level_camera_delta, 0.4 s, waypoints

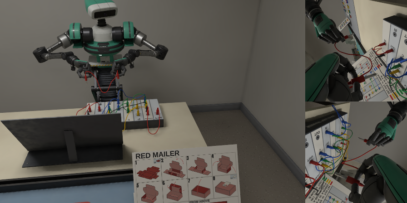R -416 669 1538, 21 44 -87, 97 -1 22, 2, tips 18 34 107, 19 56 108, 7 45 63, -10 43 56, -22 42 51. L -221 668 1561, 4 43 -90, 100 0 5, 2, tips 16 -34 107, 18 -57 109, 7 -46 63, -10 -43 55, -22 -42 51. Base. Camera 924, 0 48 88, 100 0 0

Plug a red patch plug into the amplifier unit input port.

R468563485520494505498t500504498i501494497m500500501r500500500l501499501 L441580483498494505498t500494497i502509494m500500500r500500500l500500500 B500500500
